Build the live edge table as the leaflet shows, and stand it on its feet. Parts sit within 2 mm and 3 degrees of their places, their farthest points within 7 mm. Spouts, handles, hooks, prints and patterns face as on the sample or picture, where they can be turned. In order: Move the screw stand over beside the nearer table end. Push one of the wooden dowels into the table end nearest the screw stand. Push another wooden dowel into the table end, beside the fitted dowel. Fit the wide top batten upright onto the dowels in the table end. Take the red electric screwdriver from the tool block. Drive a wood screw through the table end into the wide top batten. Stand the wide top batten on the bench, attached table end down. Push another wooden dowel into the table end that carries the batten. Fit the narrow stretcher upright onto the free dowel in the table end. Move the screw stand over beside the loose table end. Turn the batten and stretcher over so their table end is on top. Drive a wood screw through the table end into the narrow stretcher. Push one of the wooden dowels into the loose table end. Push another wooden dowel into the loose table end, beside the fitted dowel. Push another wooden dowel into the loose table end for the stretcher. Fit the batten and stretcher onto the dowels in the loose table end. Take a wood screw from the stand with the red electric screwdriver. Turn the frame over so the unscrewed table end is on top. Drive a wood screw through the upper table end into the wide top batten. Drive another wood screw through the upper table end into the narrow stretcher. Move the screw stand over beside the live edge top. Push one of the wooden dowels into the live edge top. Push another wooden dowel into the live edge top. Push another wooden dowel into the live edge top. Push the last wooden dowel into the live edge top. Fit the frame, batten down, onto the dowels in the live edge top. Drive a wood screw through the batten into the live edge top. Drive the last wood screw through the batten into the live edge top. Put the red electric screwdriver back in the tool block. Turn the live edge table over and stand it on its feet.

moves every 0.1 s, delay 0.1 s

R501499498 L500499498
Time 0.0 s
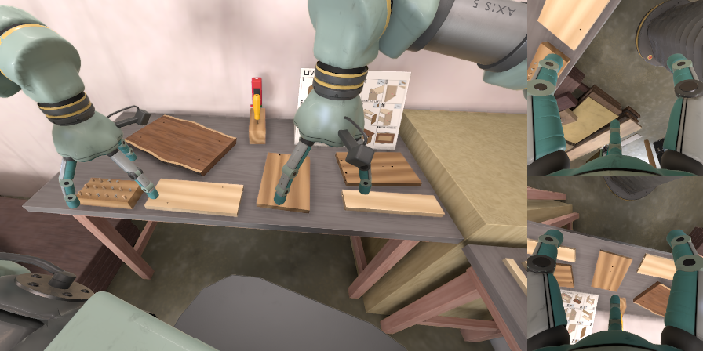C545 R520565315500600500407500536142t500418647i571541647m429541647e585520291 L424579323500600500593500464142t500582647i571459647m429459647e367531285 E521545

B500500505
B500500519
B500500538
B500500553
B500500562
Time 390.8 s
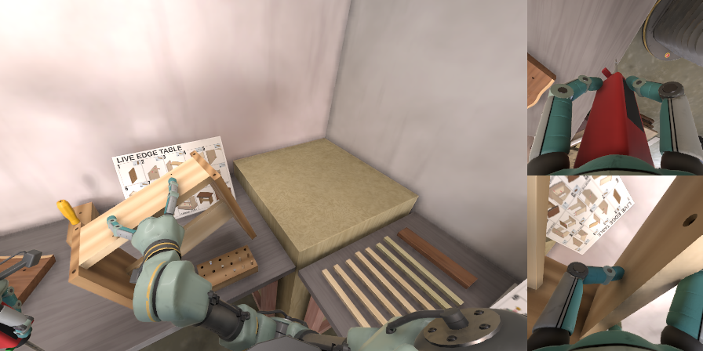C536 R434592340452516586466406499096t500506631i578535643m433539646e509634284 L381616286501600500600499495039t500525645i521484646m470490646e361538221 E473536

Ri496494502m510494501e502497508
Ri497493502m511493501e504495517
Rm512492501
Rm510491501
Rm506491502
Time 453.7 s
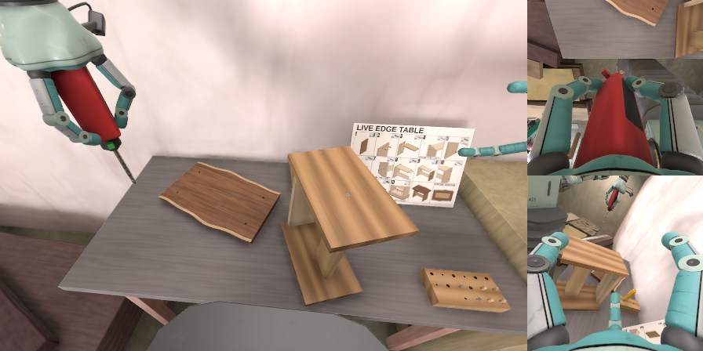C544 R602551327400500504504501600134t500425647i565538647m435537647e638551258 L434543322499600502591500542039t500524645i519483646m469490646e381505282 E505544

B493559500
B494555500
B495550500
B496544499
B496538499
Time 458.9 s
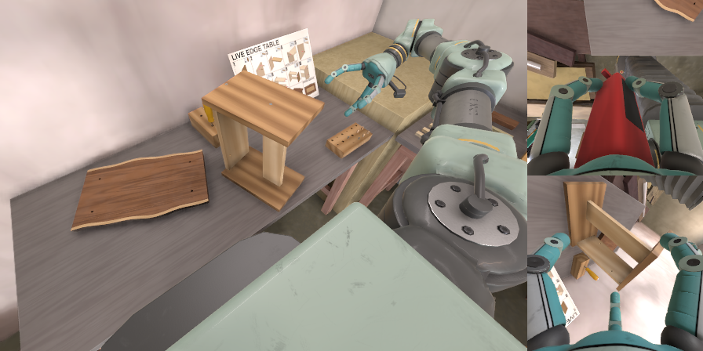C554 R560597386428556459463419454131t500426647i563537647m437537647e590553341 L388539259498600501539500592039t500524645i519483646m469491646e374501192 E464554

R517529507534479504500
R518529507533478503500
R519528507532477503500
R520527507531475502500
R521525507530474502500
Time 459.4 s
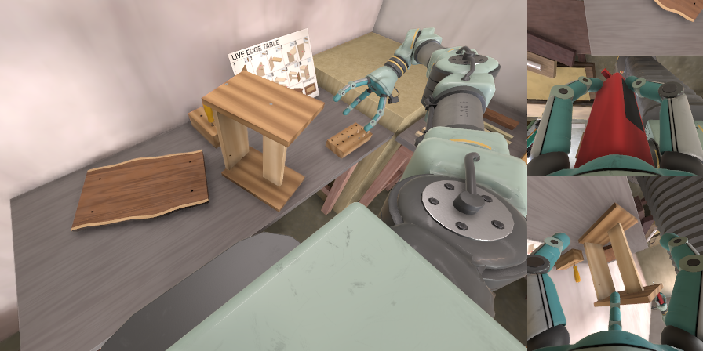C554 R570611390439572467493453412131t500426647i563537647m437537647e589556342 L388539259498600501539500592039t500524645i519483646m469491646e374501192 E464554

R522524507528472501500
R522524506527471500500
R522523506527470499500
R522522506526470499500
R521521506524469499500
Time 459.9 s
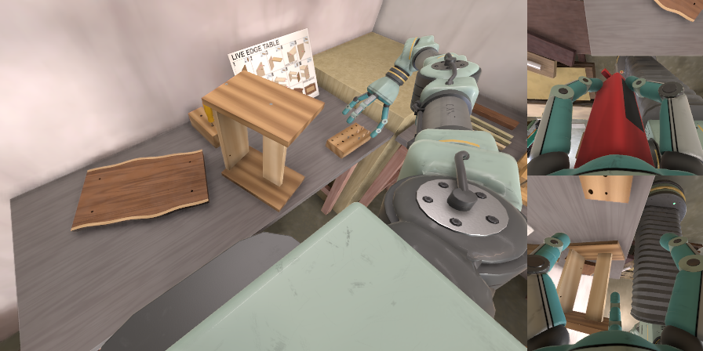C554 R580623394453584475537493407131t500426647i563537647m437537647e586560344 L388539259498600501539500592039t500524645i519483646m469491646e374501192 E464554

R518520506522468498500
R515519506521467498500
R513517506520466497500
R511516505519465496500
R510515505518465496500
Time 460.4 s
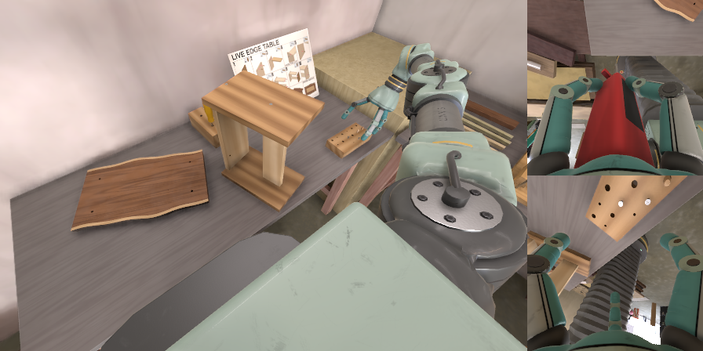C554 R587632398467592481576515437131t500426647i563537647m437537647e585562343 L388539259498600501539500592039t500524645i519483646m469491646e374501192 E464554

R508515505517465496500
R504514506515465495500
R498513506514464495500
R491511507512463494500
R487510507511463494500
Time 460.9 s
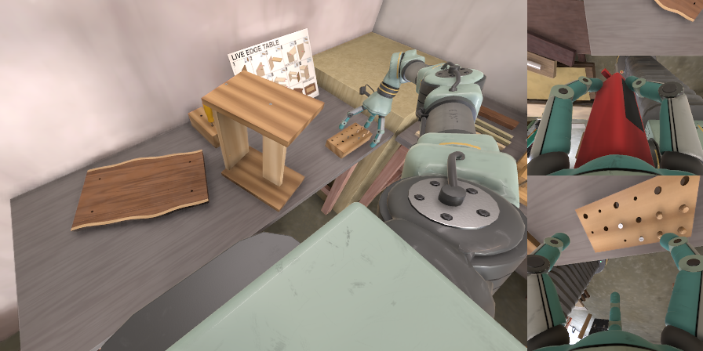C554 R588640402484598490599516500131t500426647i563537647m437537647e589561341 L387539259498600501539500592039t500524645i519483646m469491646e374501192 E464554

R483509507509463493500
R483509506509464493500
R484508506508467493500
R487507505507471495500
R491504503505478496500e496498503
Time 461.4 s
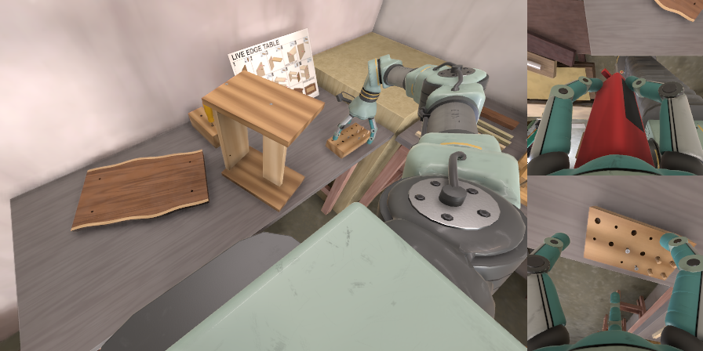C554 R581645406498600498586503552131t500426647i563537647m437537647e589561341 L388539259498600501539500592039t500524645i519483646m469491646e374501192 E464554

R494502501503485497500
R496500500
hold
R499498498501500500500
hold
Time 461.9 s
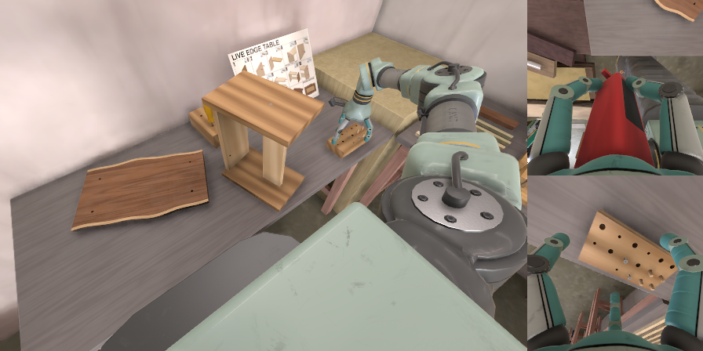C554 R580646407500600499580500560131t500426647i563537647m437537647e589561341 L388539259498600501539500592039t500524645i519483646m469491646e374501192 E464554

hold
R500498499
hold
hold
hold
R500498498
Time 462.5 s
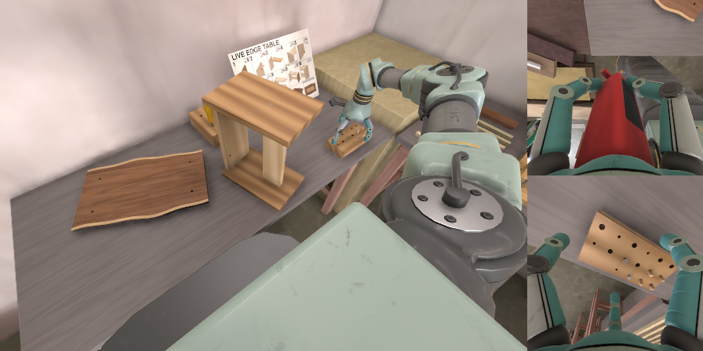C554 R580645407500600500580500560131t500426647i563537647m437537647e589560341 L388539259498600501539500592039t500524645i519483646m469491646e374501192 E464554

R500500498
R500504498 Lt500468480m545521469
R500510498
R499515497
R499517497500499500500
R500516498
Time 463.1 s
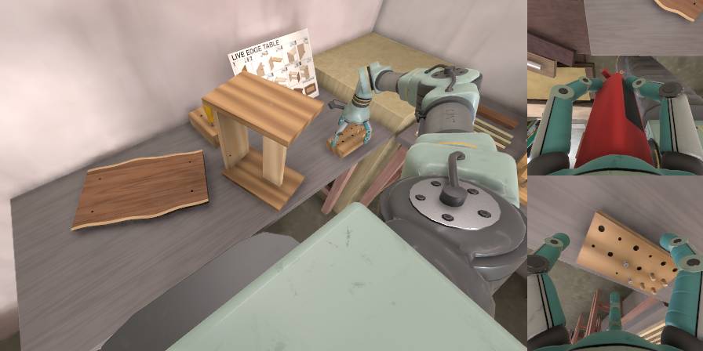C554 R580650407500600500580500560131t500426647i563537647m437537647e587563342 L388539259498600501539500592039t500524645i519483646m469491646e374501192 E464554

R500514498
R500513498
R499511498
R500508498
R500504499
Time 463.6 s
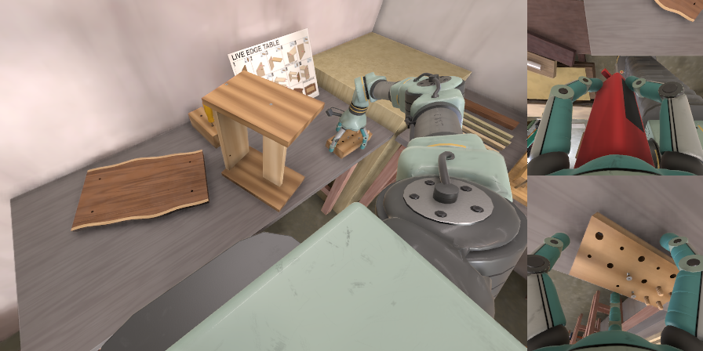C554 R580658406500600500580500560131t500426647i563537647m437537647e584567343 L388539259498600501539500592039t500524645i519483646m469491646e374501192 E464554

hold
hold
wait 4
R499497498
hold
hold
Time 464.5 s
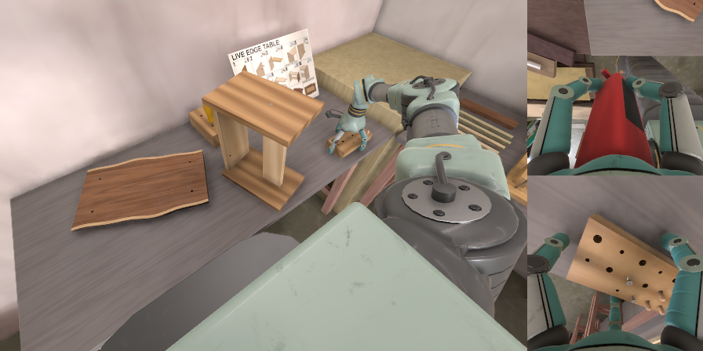C554 R580658406500600500580500560131t500426647i563537647m437537647e584568343 L388539259498600501539500592039t500524645i519483646m469491646e374501192 E464554

hold
Rt500506500i497498500m503498500
Ri496498500m504498500
Ri496498500
Rt500503500i496498500m503498500
Ri496498500m503498500
Ri496498500m504498500
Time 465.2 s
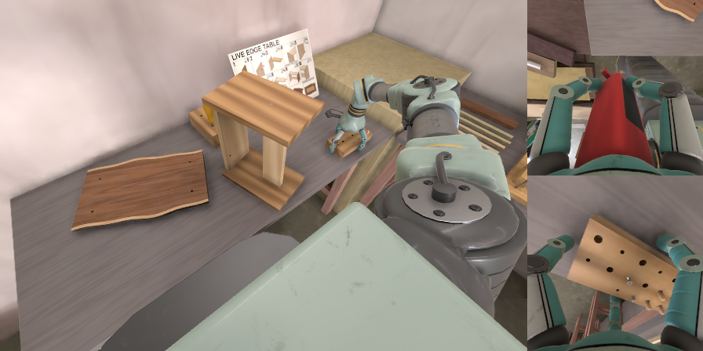C554 R580658406500600500580500560119t500433647i558534647m441534647e584568343 L388539259498600501539500592039t500524645i519483646m469491646e374501192 E464554

Rt500502500i496498500m504498500
Rt500503500i496498500m504498500
Rt500503500i496497500m504498500
Rt500503500i496497500m504498500
Rt500503500i496497500m504498500
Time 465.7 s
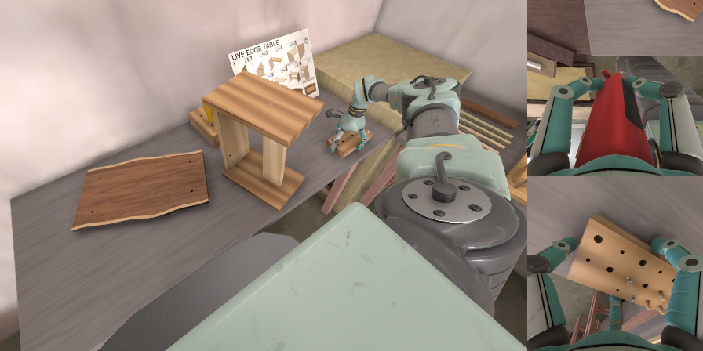C554 R580658406500600500580500560107t500437647i552530647m447531647e584568343 L388539259498600501539500592039t500524645i519483646m469491646e374501192 E464554

Rt500503500i496498500m499500500
Rt500504500i500501500m499500500
Rt500504500i500501500
Rt500504500
Ri493496500m506497500
Rt500515499i479487498m522488499
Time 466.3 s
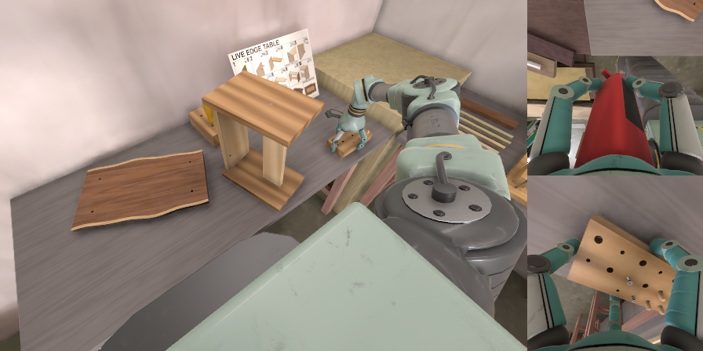C554 R580658406500600500580500560103t500441647i551530647m447530647e584568343 L388539259498600501539500592039t500524645i519483646m469491646e374501192 E464554

Rt500526497i466480493m535480494
Rt500530496i462479491m538479492
hold
Rt500525496i462482491
Rm538482492
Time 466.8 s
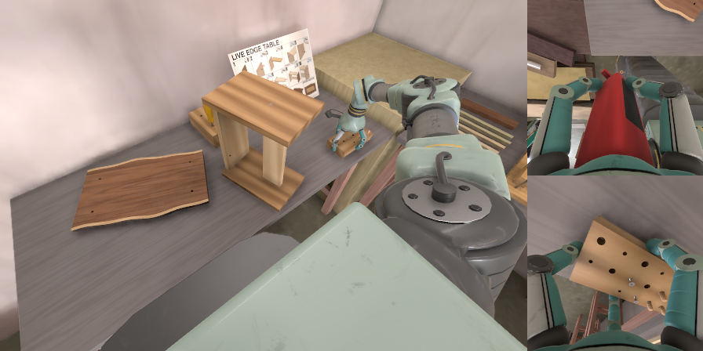C554 R580658406500600500580500560095t500447647i549526646m449527647e584568343 L388539259498600501539500592039t500524645i519483646m469491646e374501192 E464554

Ri462483491
hold
hold
R500496498
R500494498
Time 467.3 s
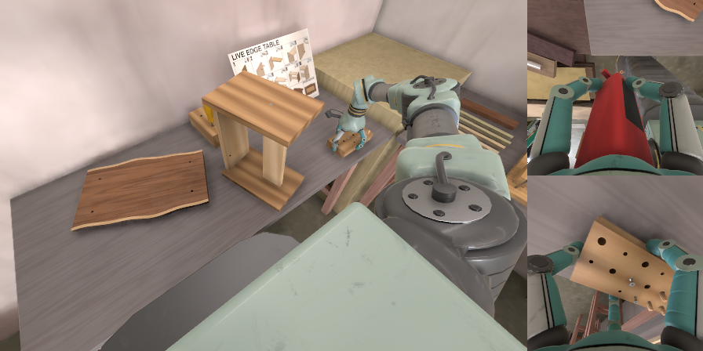C554 R580658406500600500580500560095t500447646i549526646m449527647e584568343 L388539259498600501539500592039t500524645i519483646m469491646e374501192 E464554

R500490498i461483491m539483492 Li461525467m546520469
R500487499
R500483499
R499480498
R500475498
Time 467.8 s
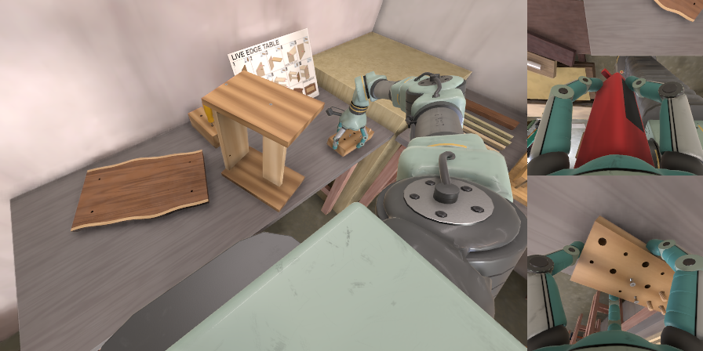C554 R580653406500600500580500560095t500447646i549527646m449527647e586565342 L388539259498600501539500592039t500524645i519483646m469490646e374502192 E464554

R500472498
R500468499i460484491m540484492
R497464500
R495459502500501500500
R493455503
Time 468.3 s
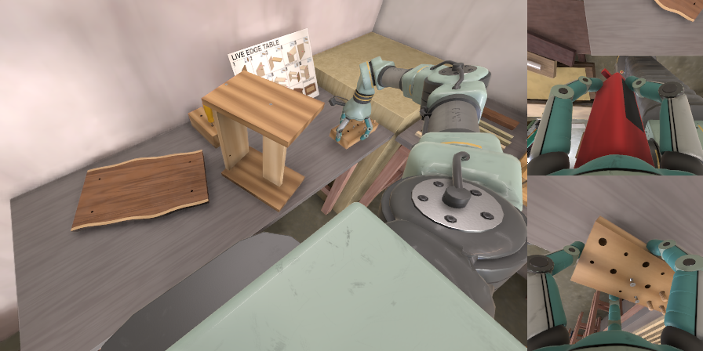C554 R579639407500600500580501560095t500448646i549528646m449528647e590558340 L388539259498600501539500592039t500524645i519483646m469490646e374502192 E464554

R491450504501502500500
R489447505501502499500
R488446506501502499500
R488446507500502499500t500522497i459483490m541484491
R488445507500502500500
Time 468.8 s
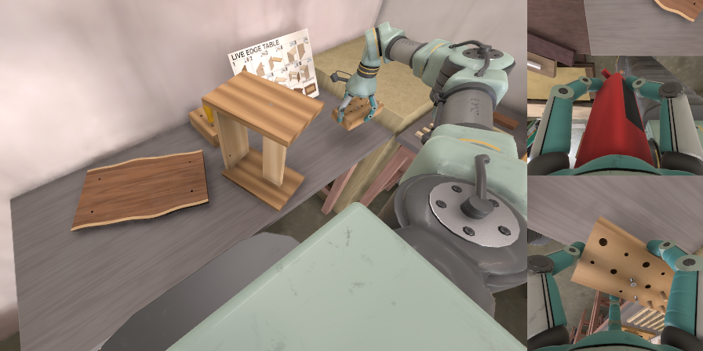C554 R575619410500600500582500558095t500448646i549528647m449528647e590550341 L388539259498600501539500592039t500524645i519483646m469490646e374502192 E464554

R487445507500502500500
R488445506500502499500
R487446506500502499500
R488445506
R487445506501502500500
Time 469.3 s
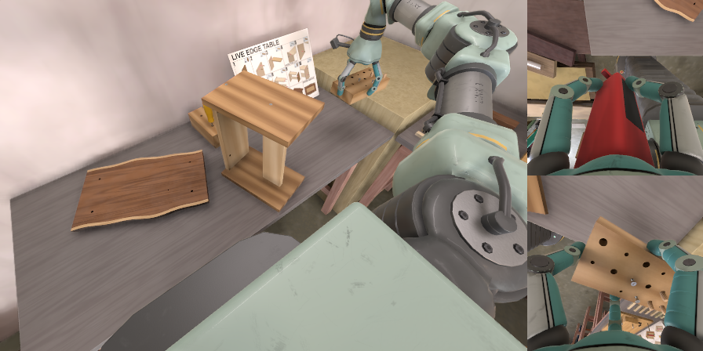C554 R569593414499600499584501555094t500449646i549528646m449529647e583541345 L388539259498600501539500592039t500524645i519483646m469490646e374502192 E464554

R487447505501503499500t500520497i458484490m542483491
R485450502501504499500
R480457496500507499500
R474464489500511499500m541484492
R468474481500516499500
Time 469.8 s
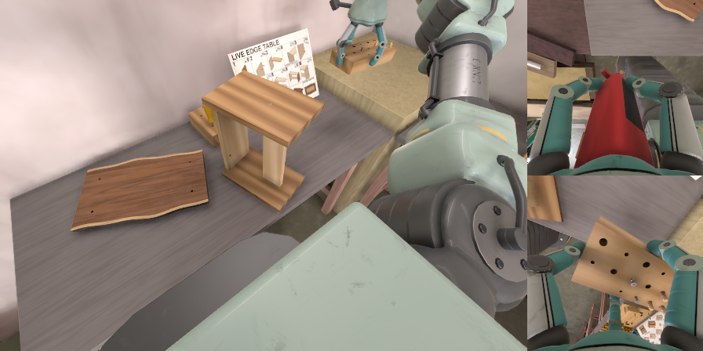C554 R562574415499600500587501549095t500448646i549528646m449529647e575530347 L388539258498600501539500592039t500524645i519483646m469490646e374501192 E464554

R462482474500520499500
R459488470500522500500m543484491
R457489468500523500500
R457490468500524500500
R456490467500524500500
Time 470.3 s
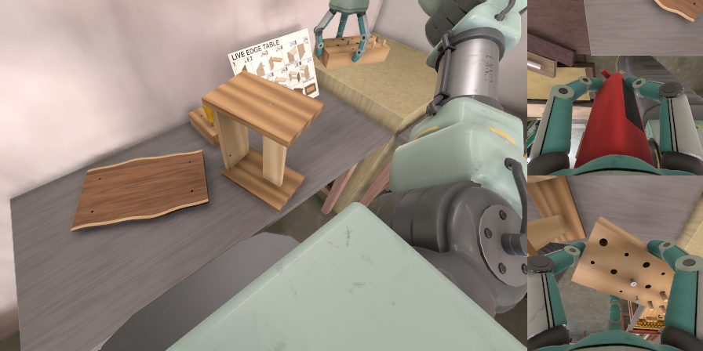C554 R544567404500600500598500518095t500449646i548528647m449529647e578529346 L388539259498600501539500592039t500524645i519483646m469490646e374501192 E464554

R456491467500524500500t500519498i458485490m542484491
R456490467500524500500
R456490468500524500500e484494506
R456490468500524499500
R457490468500524499500
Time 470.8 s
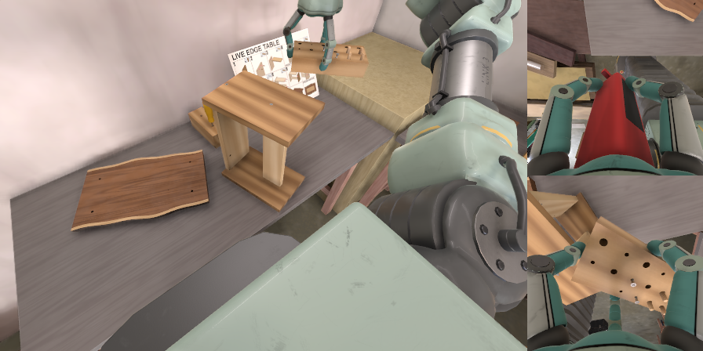C554 R522564389500600500597500476095t500449647i548528646m449529647e575529347 L388539259498600501539500592039t500524645i519483646m469490646e374501192 E464554

R456490467500524500500t500518498m542485492e476494508
R457491467499524500500e473493508
R457491468499524500500
R457491468499524500500i457485490m543485491
R459491470500523500500e468494507
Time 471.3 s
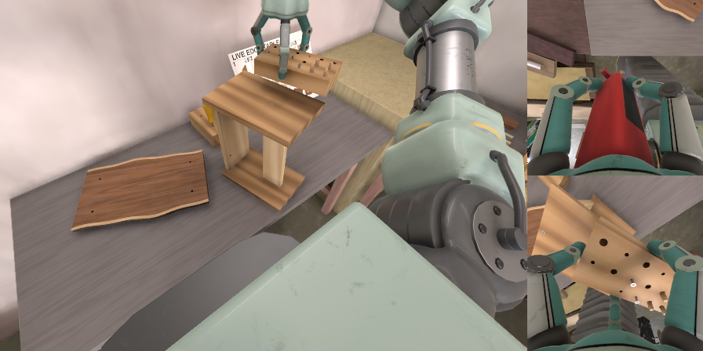C554 R502560375500600500581500442095t500449647i548529647m449529647e564527351 L388539259498600501539500592039t500524645i519483646m469490646e374501192 E464554

R473493479500516500500e477494504
R488495489e487496502
Rt500517498i458485490m542486492e495499501
hold
Rm543486491
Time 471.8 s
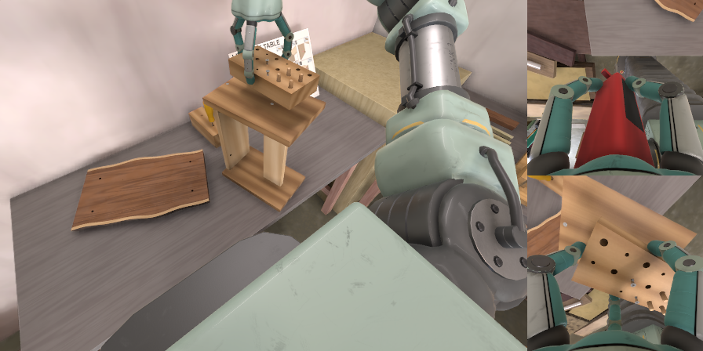C554 R495559369500600501572501431095t500449647i548529647m449529647e559526352 L388539258498600501539500592039t500524645i519483646m469490646e374501192 E464554

hold
hold
R500498498499500499500
R501498498
hold
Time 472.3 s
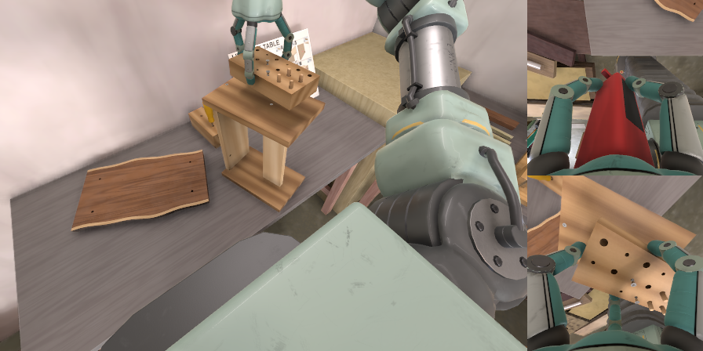C554 R495560370500600500572500431095t500449647i548529647m449529647e559526352 L388539259498600501539500592039t500524645i519483646m469490646e374502192 E464554

R502498499
hold
Rt500516498i458486490m543487491
hold
R492497492500505500500
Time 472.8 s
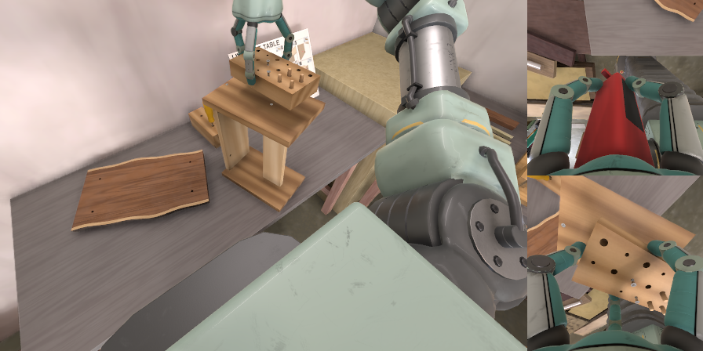C554 R495560370500600500572500431095t500449647i548529647m449529647e559526352 L388539258498600501539500592039t500524645i519483646m469490646e374502192 E464554

R477495481500513500500 Li461524467m545521469
R464495471500519500500
R459497466499523499500e461499505
R459500463499524499500e461501504
R460502462499524500500t500515498i458487490m542488491e460503503
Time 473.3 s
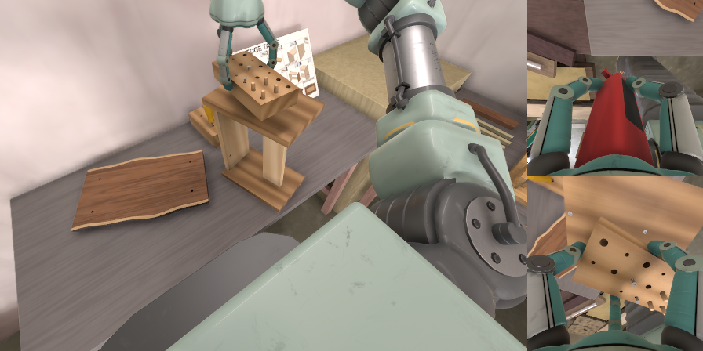C554 R482559360500600500553500415095t500449647i548529647m449530647e546526354 L388539259498600501539500592039t500524645i519483646m469491646e374502192 E464554

R461503463500524500500e459502501
R463504463500524500500t500514498e458505500
R463504463499524500500e455505498
R463505463499524500500m543488491e455504496
R462505463499523500500e455505494
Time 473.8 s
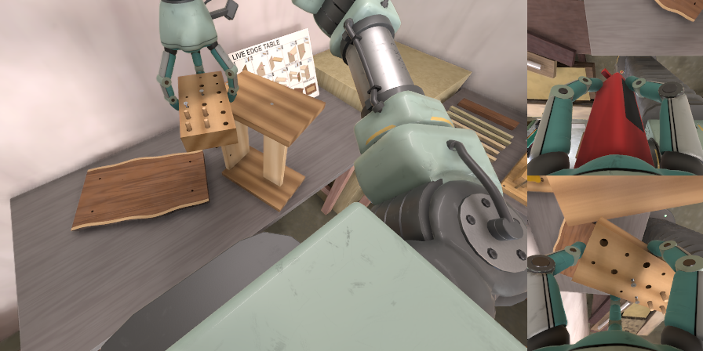C554 R464562343500600500517500402095t500449647i548529647m449530647e527528354 L388539258498600501539500592039t500524645i519483646m469491646e375501192 E464554

R462504463499523500500i458488490
R462504463499524501500e455507490
R463504464499524500500e455505487
R463504464500524500500e455504484
R463504464500524500500e454504481
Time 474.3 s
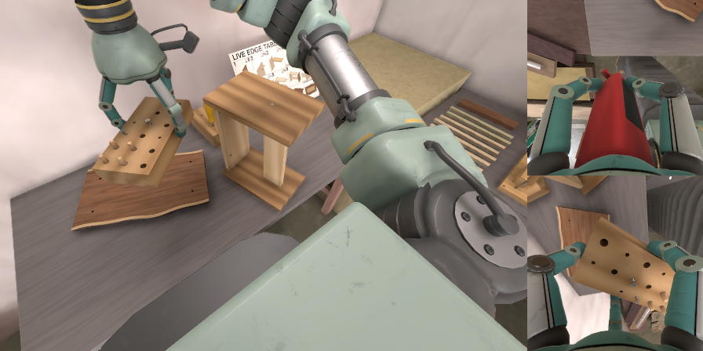C554 R446565327501600500480500402095t500449647i548529646m449530647e506530348 L388539258498600501539500592039t500524645i519483646m469491646e375501192 E464554

R463505463500524501500t500513499m543489491e458504480
R463505464499524501500i457488490
R464505464499524501500
R464505464499523501500e460504473
R467507466500522501500e465506474
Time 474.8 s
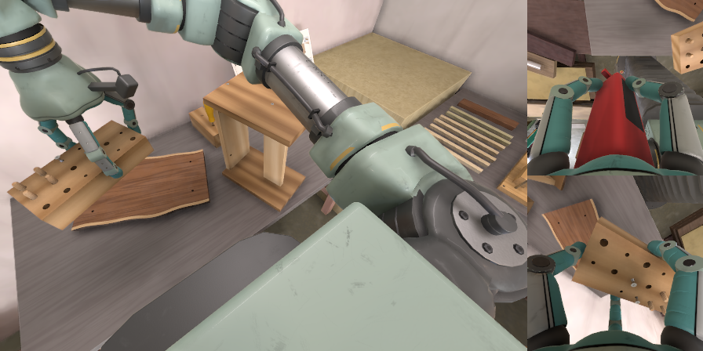C554 R426569309501600500441500419095t500449647i548529647m449530647e486531338 L388539259498600501539500592039t500524645i519483646m469491646e375501192 E464554

R472513469500519501500e470511477
R480521473500515501500t500512499i457489490
R489531477499511501500
R497539481499507501500
R503545485499504501500e496535500
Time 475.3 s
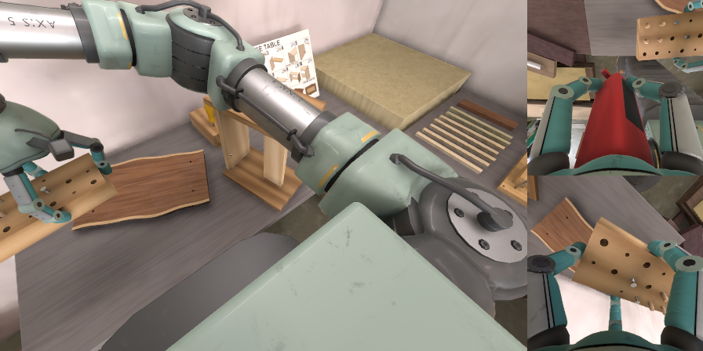C554 R417579297501600500425501434095t500449647i548529647m449530647e475541330 L388540259498600501539500592039t500524645i519483646m469491646e375501193 E464554

R506547486e499534502
R507548487500502501500
R507549486
R506549486500502501500
R506549486499502501500
